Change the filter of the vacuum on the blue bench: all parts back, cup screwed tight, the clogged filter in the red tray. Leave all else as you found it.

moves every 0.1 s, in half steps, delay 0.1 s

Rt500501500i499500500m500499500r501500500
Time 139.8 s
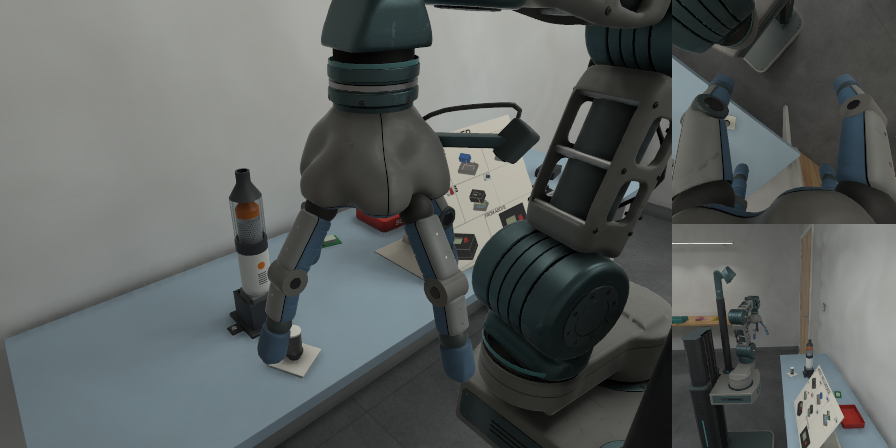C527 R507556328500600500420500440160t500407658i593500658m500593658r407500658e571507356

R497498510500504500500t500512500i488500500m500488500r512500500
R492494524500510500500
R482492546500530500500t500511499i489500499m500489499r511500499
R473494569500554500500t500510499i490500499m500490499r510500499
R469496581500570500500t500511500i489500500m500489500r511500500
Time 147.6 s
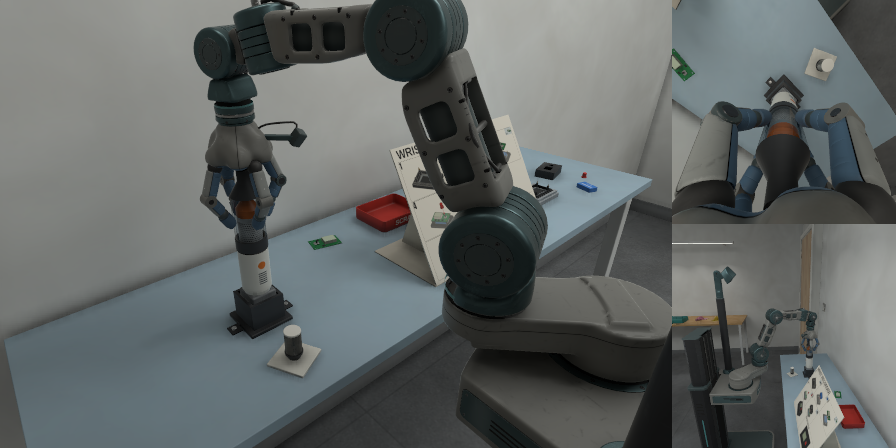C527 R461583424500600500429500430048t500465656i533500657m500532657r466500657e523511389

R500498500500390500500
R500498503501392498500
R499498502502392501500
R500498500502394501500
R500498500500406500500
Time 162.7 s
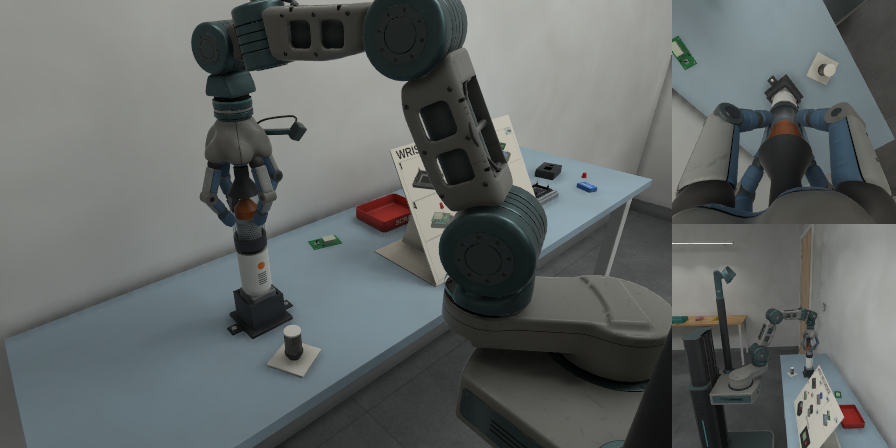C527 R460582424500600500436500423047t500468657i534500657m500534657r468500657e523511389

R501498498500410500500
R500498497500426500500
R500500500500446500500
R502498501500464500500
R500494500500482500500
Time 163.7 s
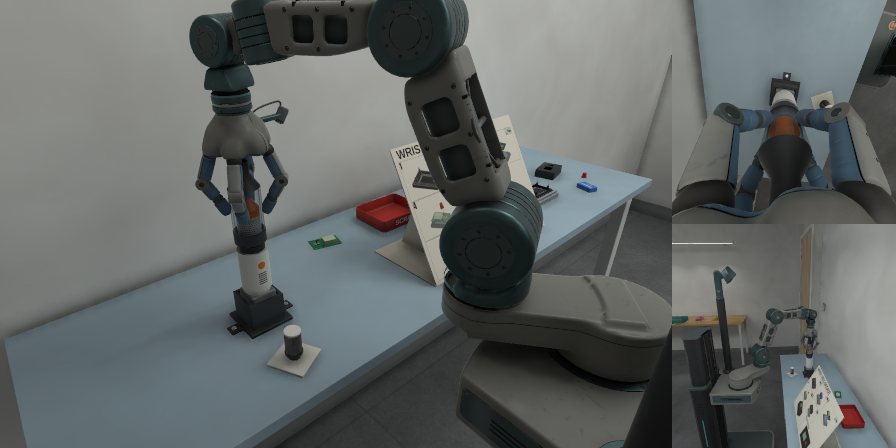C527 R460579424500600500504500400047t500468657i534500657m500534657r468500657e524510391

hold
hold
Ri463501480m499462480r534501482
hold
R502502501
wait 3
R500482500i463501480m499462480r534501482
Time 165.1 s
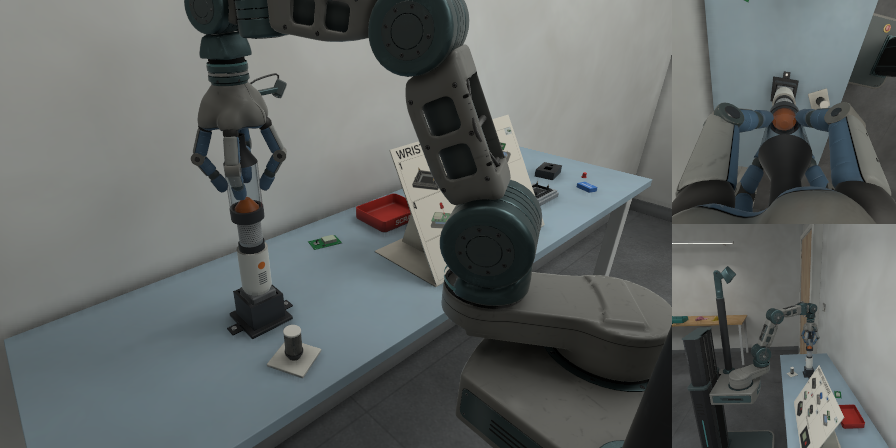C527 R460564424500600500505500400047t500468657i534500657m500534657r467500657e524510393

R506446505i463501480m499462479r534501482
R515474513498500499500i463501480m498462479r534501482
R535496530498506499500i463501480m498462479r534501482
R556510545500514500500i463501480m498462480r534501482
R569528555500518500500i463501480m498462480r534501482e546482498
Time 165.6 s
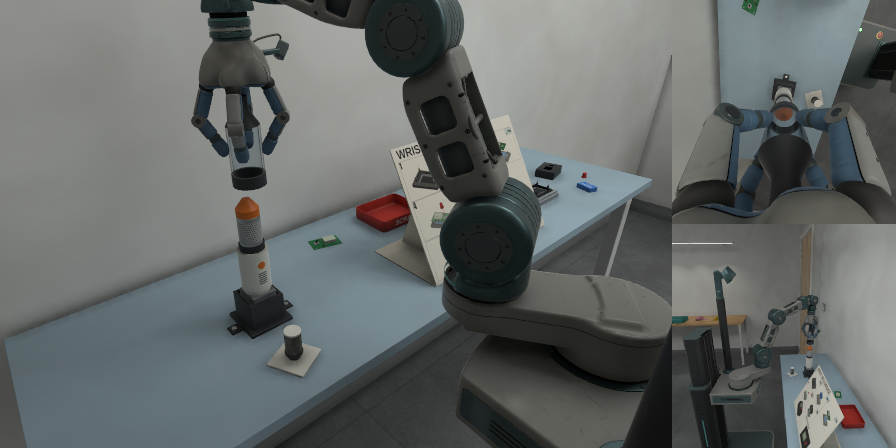C527 R464554427500600500506500400047t500468657i534500657m500534657r467500657e525510395

R568544556500518500500i463501480m498462479r534501482
R558562549500518500500i463501480m498462479r534501482
R551578542500518500500i463501480m498462479r534501482
R539590531500516500500i463501480m498462479r534501482
R526598521500514500500i463501480m498462479r534501482
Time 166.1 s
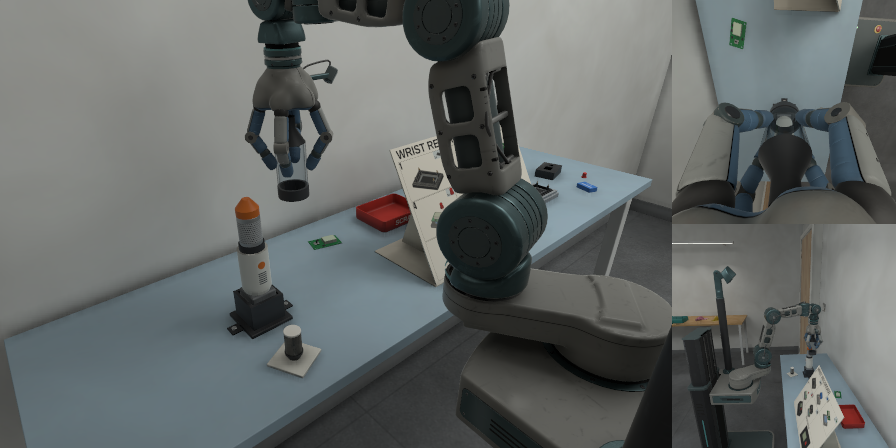C527 R480568441500600500489500401047t500468657i534500657m500534657r467500657e536507395

R517602514501514498500i463501480m498462479r534501482
R512602511501518498500i462501480m498462479r534501482e485506504
R506602505502522501500i462501480m498462479r534501482e478510506
R504604501502526501500i463501480m498462479r534501482
R503604502500524500500i463501480m498462479r534501482
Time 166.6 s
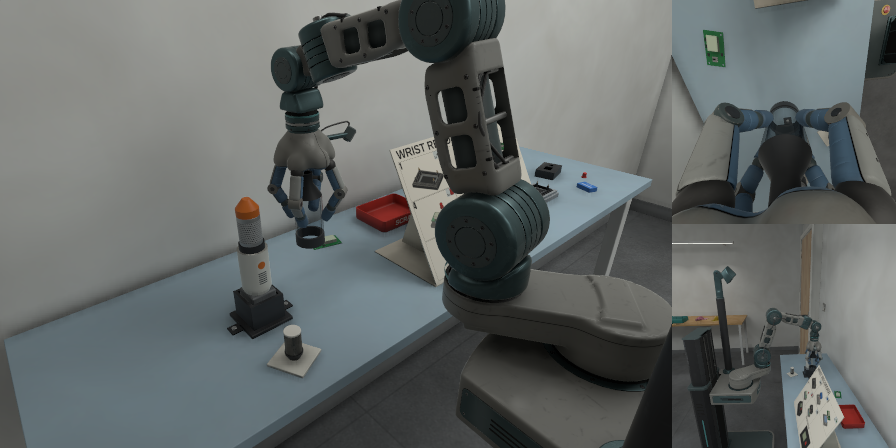C527 R485596445500600499473500404047t500468657i534500657m500534657r467500657e534508397

R502600501500520500500i462501480m498462479r534501482
R500584500i462501480m498462479r534501482
R498564499i462501480m498462479r534501482
R500542500i462501480m498462479r534501482
R500524500i462501480m498462479r534501482
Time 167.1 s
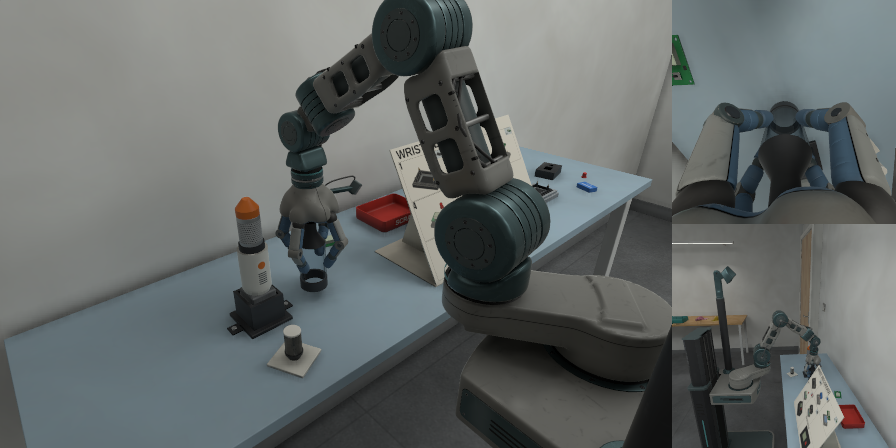C527 R485620445500600499460499408047t500468657i534500657m500534657r467500657e527513404

R501510498i462501480m498462479r534501482
Ri462501480m498462479r534501482
Ri462501480m498462479r534502482
Ri462501480m498462479r534502482
Rt500518493i471501486m498470486r526501488
Rt500506498i490500497m499489497r509500497
R500498500t500499500i501500500m500501500r499500500
Rt500497500i503500500m500503500r497500500
Rt500495500i505500500m500505500r495500500
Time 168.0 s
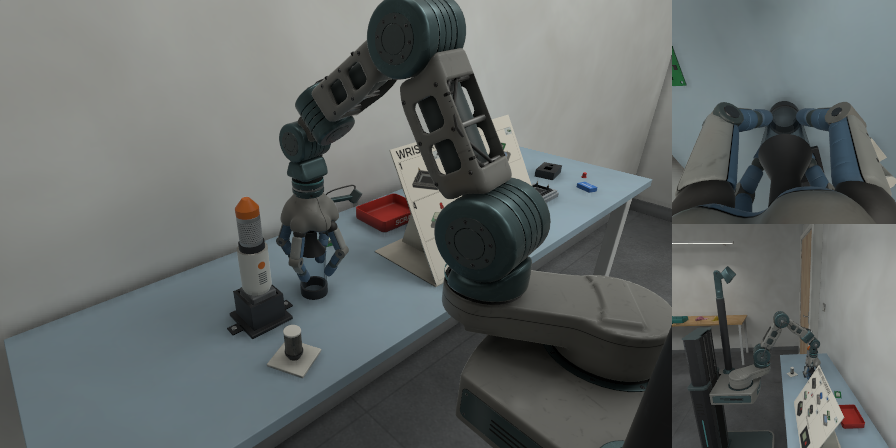C527 R485623445500600500460500408052t500465657i536500658m500537658r465500657e526513405

Rt500492500i507500500m500507500r492500500
hold
Ri503500500m500503500
R500496500
R500480500
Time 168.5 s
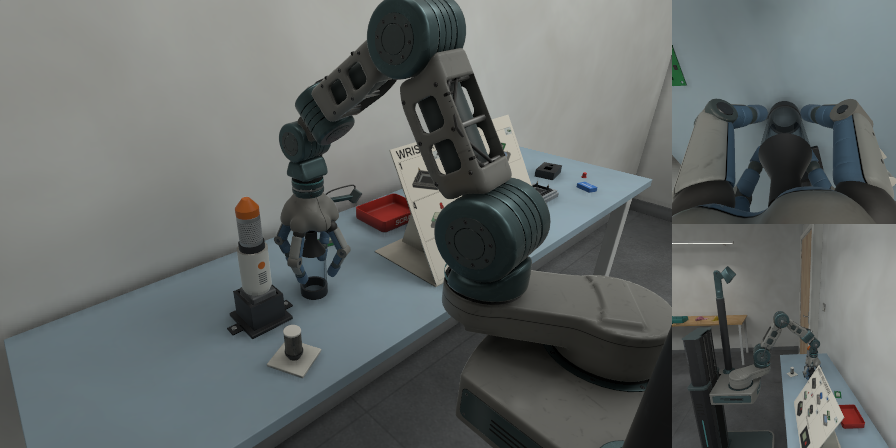C527 R485623445500600500460500408066t500458657i543500658m500543658r458500657e526513405

R500458500500502500500
R500428500500504500500
R499404502500506500500
R500390500500506500500
R497388498e523486468
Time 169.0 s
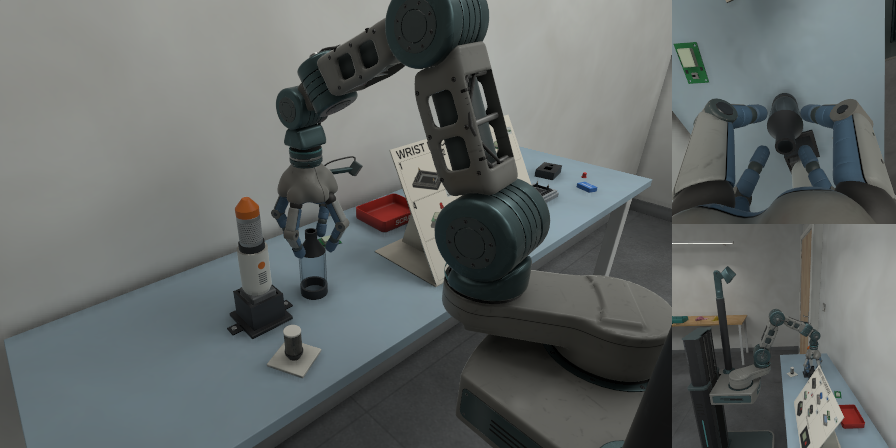C527 R485605445500600500457500409066t500457657i543500658m500543658r457500657e531509400

R487390491
R475394480498494499500
R461400469498488499500
R450410459500482500500
R437428447500478500500
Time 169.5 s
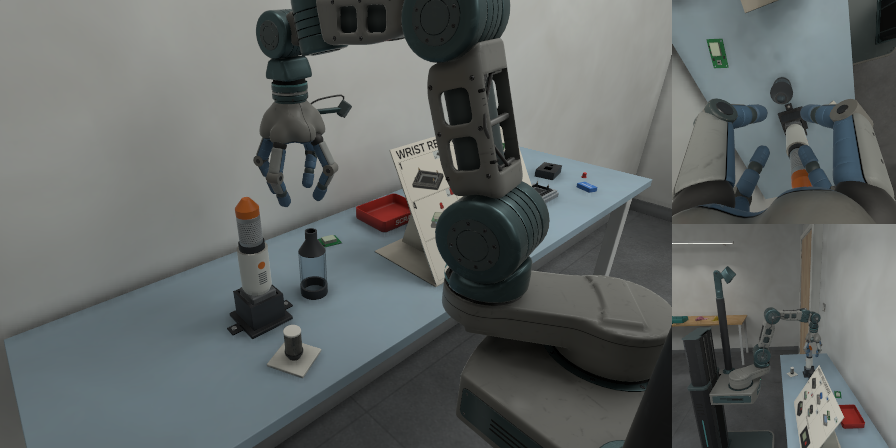C527 R478575439499600500464500407066t500457657i543500658m500543658r457500657e534507393

R427444440498474499500
R426468442498476499500
R434492448500480500500e457514491
R457508464500486500500e471510489
R480514483500492500500
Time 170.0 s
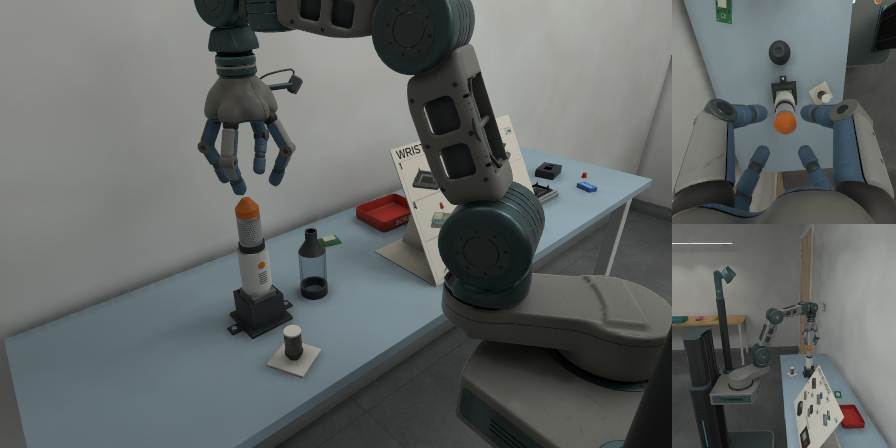C527 R461567425500600500482500402066t500457657i543500658m500543658r457500657e524510391

R495512496
hold
hold
hold
R502520501t500504501i495500500m500494500r505500500
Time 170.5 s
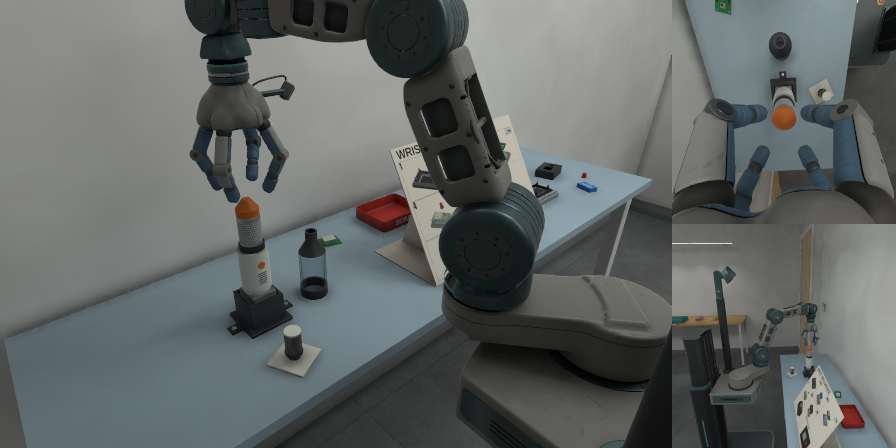C527 R460569424500600500483500401066t500457657i543500658m500543658r457500657e524510391

R502542501
R502564501t500504500i495500500
R502574501i498500500r501500500
R500566500t500508498i489500497m500489497r511500497
R500548500t500502500i498500500m500499500r502500500
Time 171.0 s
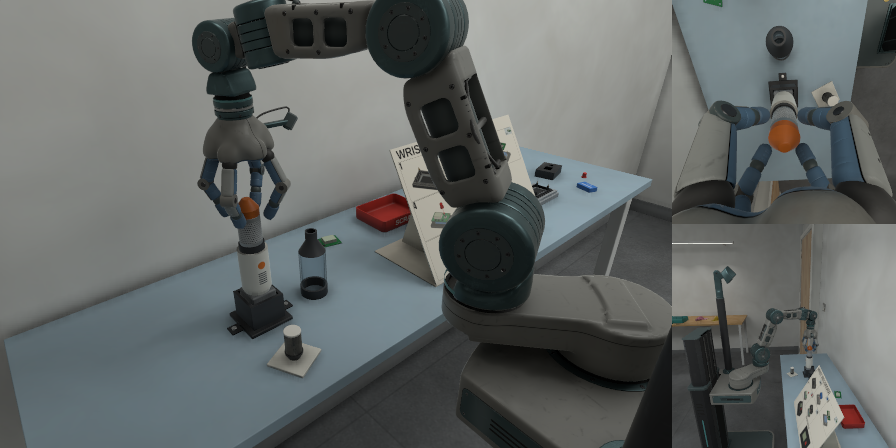C527 R461583424500600500483500401056t500462657i537500657m500537658r462500657e524510390

R502526501t500508497i487500495m500486495r513500496
Rt500498501i504500501m500504501r497500501
hold
hold
Ri503500501
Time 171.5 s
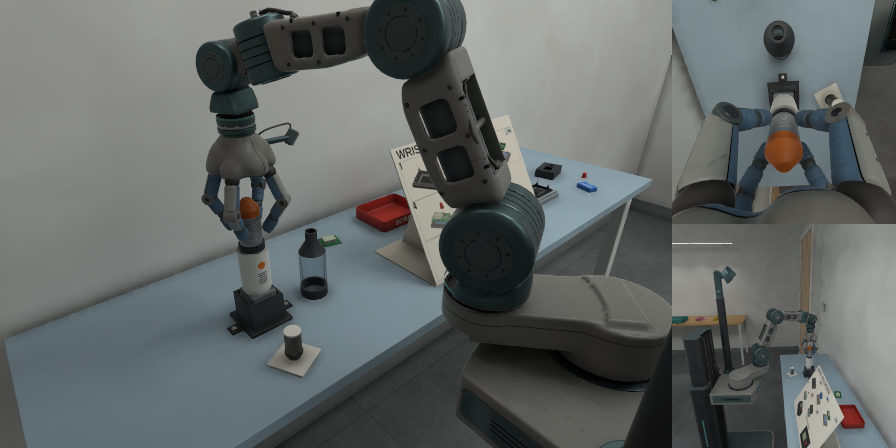C527 R461588424500600500483500401050t500465657i534500657m500534657r466500656e523510391

Rt500505500i497500501m500496501r503500501
Rm500496500
Rt500505500i496500500m500495500
Rt500505500i495500500m500494500r505500500
Rt500505500i495500500r505500500
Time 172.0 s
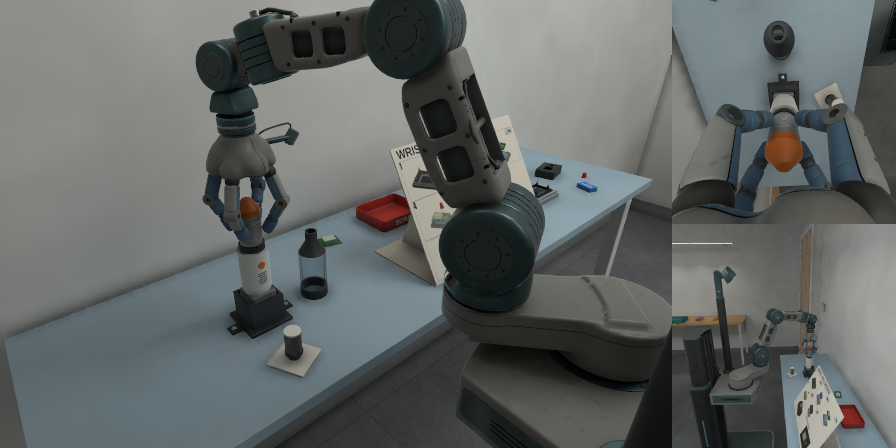C527 R461588424500600500483500401042t500470657i532500658m500531657r468500658e523510391

Rt500505500i495500500m500495500r505500500
Rt500500499i495500500m500499500r505500500
Rt500502499i499500499m500497499r502500499
Rt500506498i492500497m500490497r508500497
Rt500511496i486500493m500484493r515500493
Rt500513494i481500491m500480490r519500491
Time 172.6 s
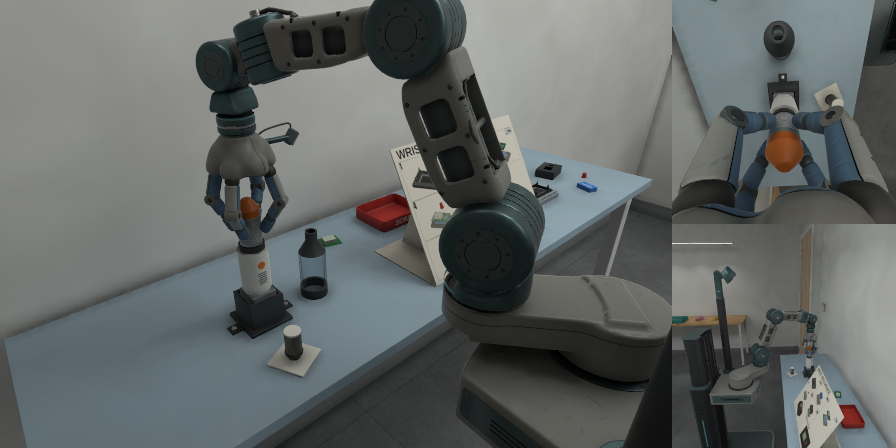C527 R461588424500600500483500401036t500473657i528500657m500528658r472500658e523510391

Rt500513495i482500492m500480491
R500488500r518500492
R500470500t500512495
R500448500
R500430500500498500500
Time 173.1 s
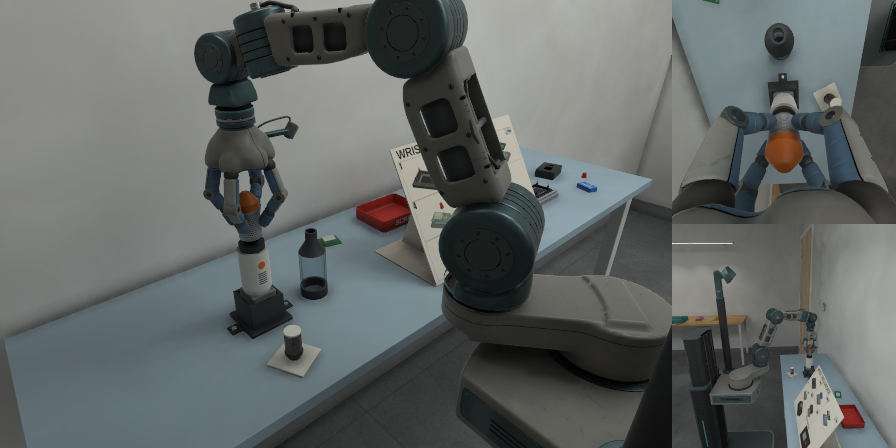C527 R461582424500600500483500401034t500474657i527500657m500527657r473500657e524510391

R500434497
R499458492500498500500
R493484473500494500500
R486502448500488500500
R482516433500486500500
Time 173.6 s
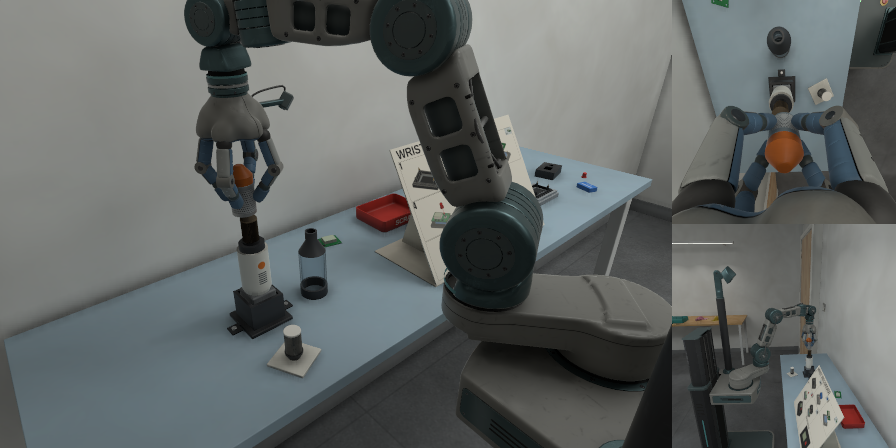C527 R460572420500600500487500401034t500474657i527500657m500527657r473500657e525509390

R481532427498484499500
R481552430500486500500
R484572434500488500500e489502465
R484588439500488500500
R486596448500490500500
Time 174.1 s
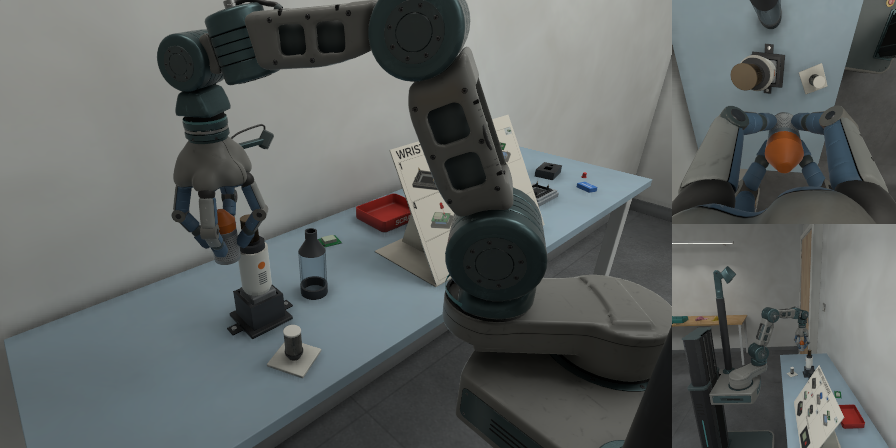C527 R455586402500600500500500400034t500474657i527500657m500527657r473500657e523509381

R488600455
R489600457499496502500
R489602460
R491604464
R494594471502502501500
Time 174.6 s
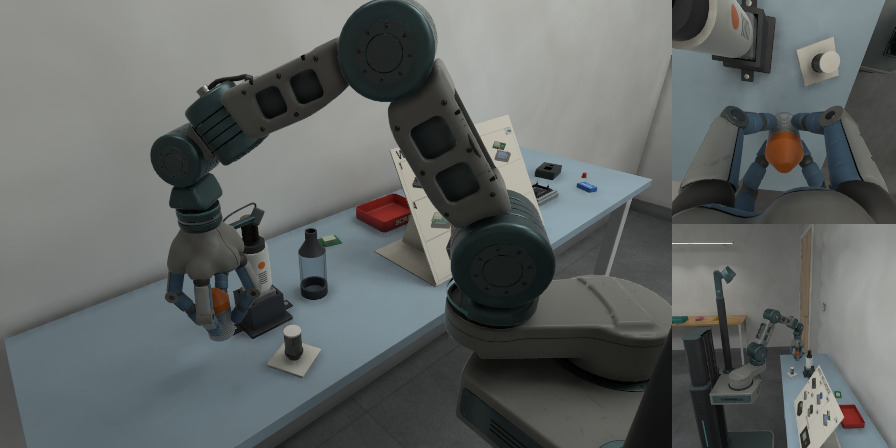C527 R452614390501600499504499400034t500474657i527500657m500527657r473500657e515513377

R495580479502504501500
R498558489
R501536496499502502500
R501518498
hold
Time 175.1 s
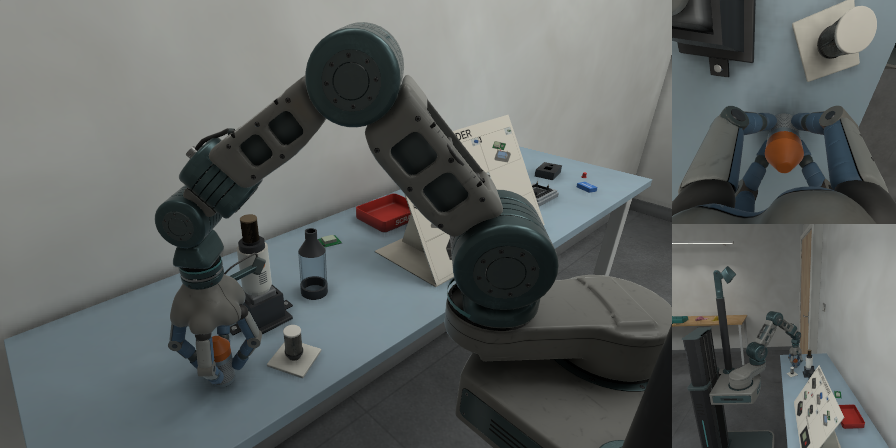C527 R451630386500600500502500400034t500474657i527500657m500527657r473500657e506519376

hold
Rt500509497i487500495m500485494r514500495
R499498502t500503499i496500498m500495498r505500498
Rt500499500i501500500m500501500r499500500
Rt500497500i503500500m500503500r497500500
Rt500495500i505500500m500505500r495500500
Rt500492500i508500500m500508500r492500500
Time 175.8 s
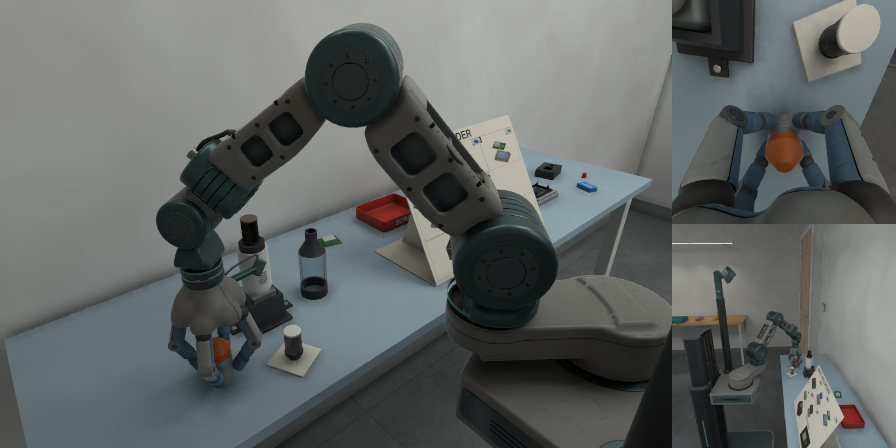C527 R451630386500600500502500400038t500472657i529500657m500529658r471500658e506520376

Ri506500500m500506500r494500500
hold
R500496500t500499500
R500482500500502500500
R500464500
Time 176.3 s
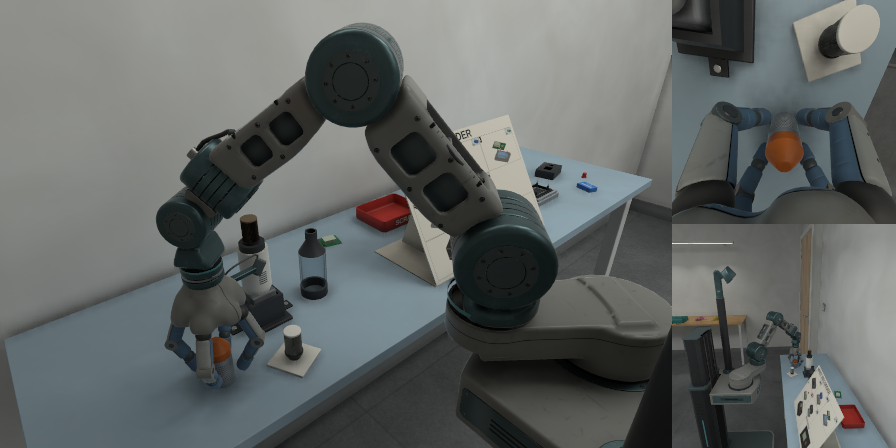C527 R451630386500600500502500400053t500464657i536500657m500536658r464500658e506519376

R500438500500502500500e527480487
R502418501500504500500
R504404505501506498500
R506402516501508498500
R508404530498510499500
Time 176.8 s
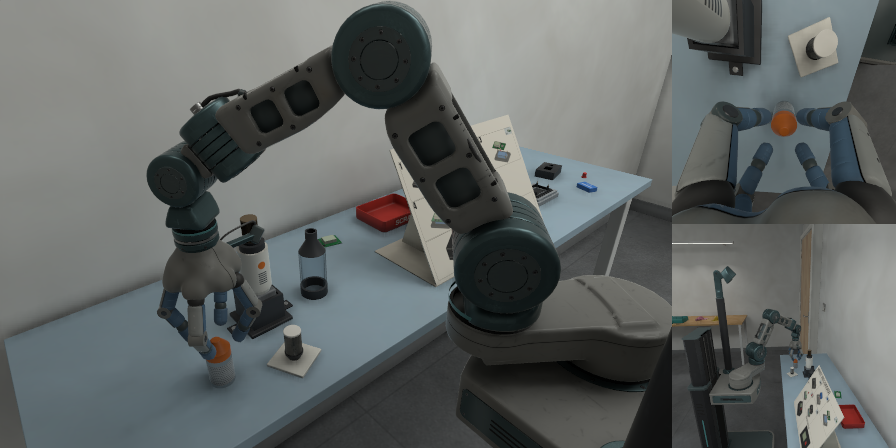C527 R451610387500600500498500400053t500464657i536500657m500536658r464500657e516512374

R510408541498512499500
R514412552500516500500
R515418558500516500500
R518424564500518497500
R519432573500518497500
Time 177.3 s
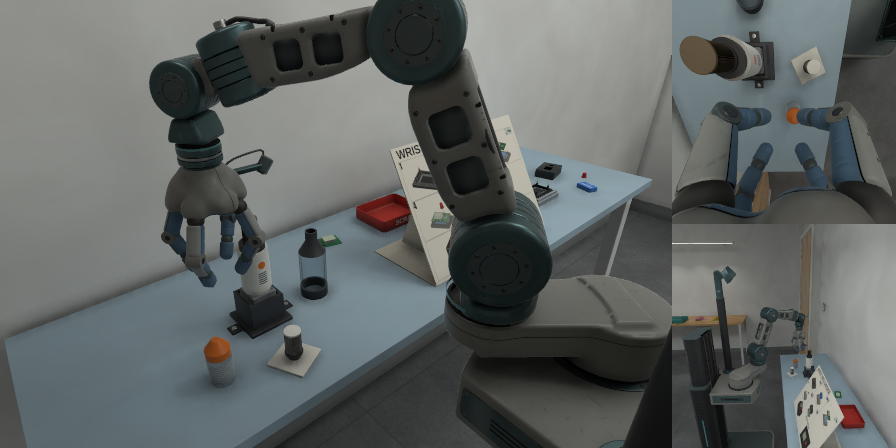C527 R454586399499600500485500401053t500464657i536500657m500536658r464500657e523509380

R521450584500520500500
R523468588500522500500
R522486582500518500500
R516498566500514500500e496506526
R511506540500510500500
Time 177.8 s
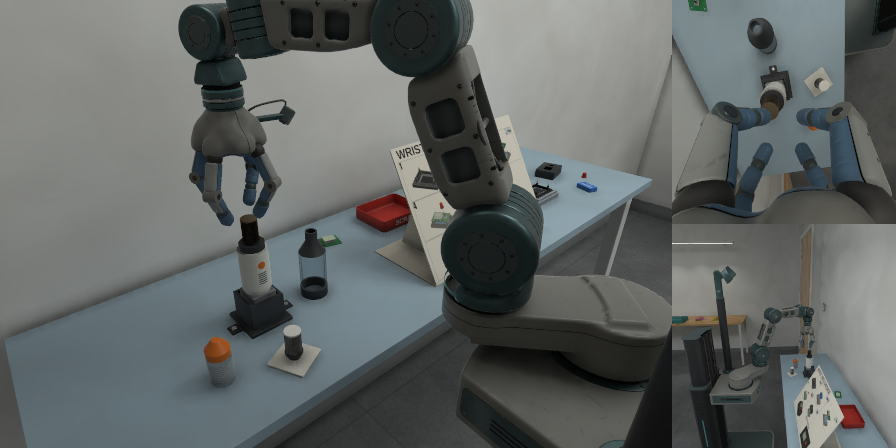C527 R459576419500600500469500405053t500464657i536500657m500536658r464500657e525509388

R504512518
hold
hold
hold
hold
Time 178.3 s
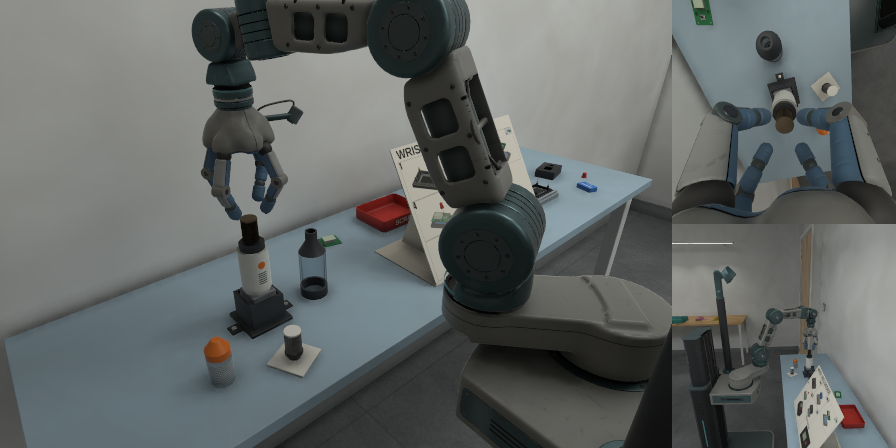C527 R461578425500600500465500406053t500464657i536500657m500536658r464500657e524510390

hold
R500520500t500501500i498500500m500497499r503500500
R501538498t500505498i492500498m500490497r509500497
R500544500t500502499i498500499m500496499r503500499
R500538500t500506498i492500497m500491497r508500497
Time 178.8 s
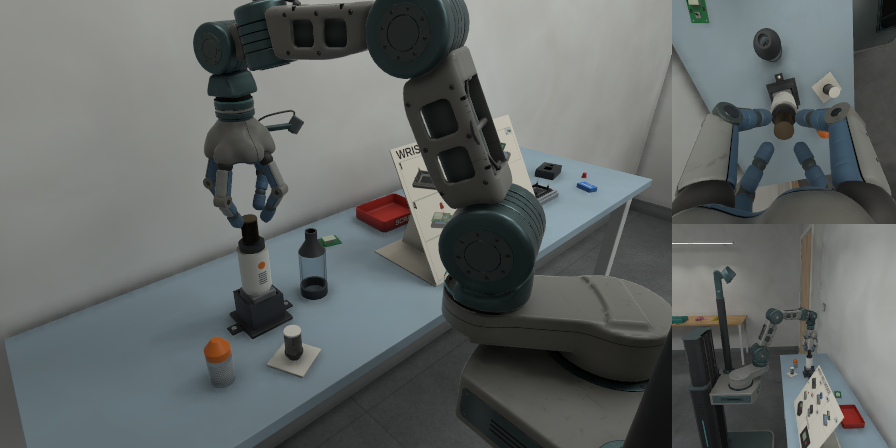C527 R461583424500600500465500406045t500467656i532500656m500531656r469500656e524510390

R500522500t500499501i500500501m500500501r500500501
Rt500503499i493500498m500494498r506500498
R500500500t500500502i502500502m500504502r497500502
Rt500502499i497500499m500497499r503500499
Rt500502501i500500502m500500502r500500502
Rt500503500i498500501m500498501r502500501
Rt500502501m500498501
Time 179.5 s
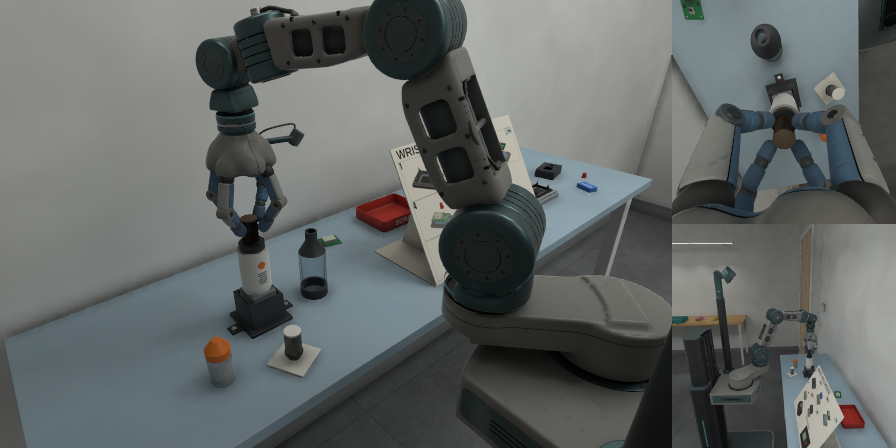C527 R461587424500600500465500406037t500470657i528500656m500527656r472500656e523510390

Rt500503501i497500501m500497501r503500501
Rt500504501i496500501m500496501r504500501
Rt500504500i496500500m500496500r504500500
Rt500505500i495500500m500495500r505500500
Rt500506500i494500500m500499500r506500500
Ri499500500r501500500
